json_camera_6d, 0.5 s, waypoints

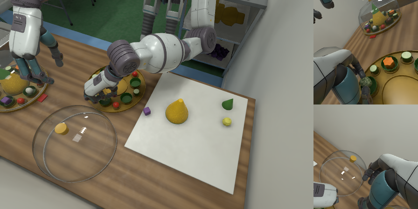R -325 -108 497, -3 50 87, -27 83 -49, 48, tips 21 24 153, 34 92 155, 9 92 154. L -226 -22 684, -3 49 87, 94 -29 19, 12, tips 24 -34 134, 26 -78 136, 9 -55 79. Base. Camera 624, 3 -50 -87
{"right": {"position": [-0.325, -0.108, 0.497], "rotation": [0.963, 0.245, -0.108, -0.266, 0.831, -0.489], "gripper": 0.048, "thumb": [0.021, 0.024, 0.153], "index": [0.034, 0.092, 0.155], "middle": [0.009, 0.092, 0.154]}, "left": {"position": [-0.226, -0.022, 0.684], "rotation": [-0.344, -0.822, 0.455, 0.939, -0.287, 0.192], "gripper": 0.012, "thumb": [0.024, -0.034, 0.134], "index": [0.026, -0.078, 0.136], "middle": [0.009, -0.055, 0.079]}, "base": [0.000, 0.000, 0.000]}

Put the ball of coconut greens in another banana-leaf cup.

{"right": {"position": [-0.326, -0.108, 0.498], "rotation": [0.963, 0.245, -0.108, -0.266, 0.831, -0.489], "gripper": 0.048, "thumb": [0.022, 0.024, 0.153], "index": [0.034, 0.092, 0.154], "middle": [0.009, 0.092, 0.155]}, "left": {"position": [-0.226, -0.018, 0.693], "rotation": [-0.343, -0.821, 0.456, 0.939, -0.285, 0.194], "gripper": 0.013, "thumb": [0.024, -0.033, 0.134], "index": [0.026, -0.079, 0.136], "middle": [0.009, -0.055, 0.079]}, "base": [0.000, 0.000, 0.000]}
